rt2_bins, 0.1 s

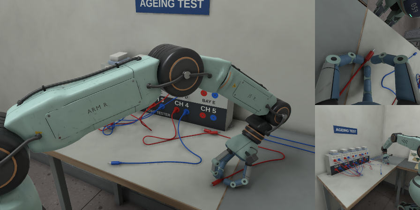R 425 -234 10, -53 32 -79, 10 94 31, 19, tips 0 -18 133, 15 8 132, -15 9 132. Base. Camera -153 -468 546, 71 56 -43, 61 -79 -3

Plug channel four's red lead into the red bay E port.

0 128 128 128 128 128 128 216 128 128 128 128 128 128 128 128 128 128 128 128
